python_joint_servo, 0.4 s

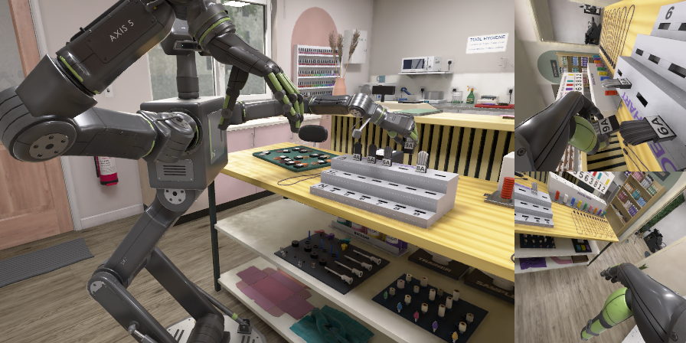R joints 54 109 -7 114 111 -92 20, 291 -426 349, 0 0 -100, 100 0 0, 96, tips 15 -12 123, 21 106 124, 4 106 125, -13 107 122, -28 104 102. L joints 94 34 -91 75 45 -49 2, 726 213 191, 55 48 -69, -73 67 -11, 16, tips 15 -24 124, 16 -66 126, 6 -44 66, -10 -42 58, -21 -41 53. Torso joints 391. Base. Camera 365 -944 421, -14 95 -28, 99 14 -2
right.servo_j([0.943, 1.904, -0.126, 1.987, 1.938, -1.607, 0.352])
right.gripper.move(0.096)
right.move_thumb(0.015, -0.012, 0.123)
right.move_index(0.021, 0.106, 0.124)
right.move_middle(0.004, 0.106, 0.125)
right.move_ring(-0.013, 0.107, 0.122)
right.move_little(-0.028, 0.104, 0.102)
left.servo_j([1.648, 0.597, -1.580, 1.316, 0.793, -0.860, 0.042])
left.gripper.move(0.016)
left.move_thumb(0.015, -0.024, 0.124)
left.move_index(0.016, -0.066, 0.126)
left.move_middle(0.006, -0.044, 0.066)
left.move_ring(-0.010, -0.042, 0.058)
left.move_little(-0.021, -0.041, 0.053)
torso.move(0.391)
base.move(0.000, 0.000, 0.000)

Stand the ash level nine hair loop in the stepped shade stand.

right.servo_j([0.946, 1.909, -0.119, 1.995, 1.943, -1.609, 0.358])
left.servo_j([1.649, 0.608, -1.579, 1.330, 0.791, -0.861, 0.045])
left.gripper.move(0.001)
left.move_thumb(0.016, -0.030, 0.123)
left.move_index(0.016, -0.060, 0.124)
base.move(0.030, -0.043, 0.039)
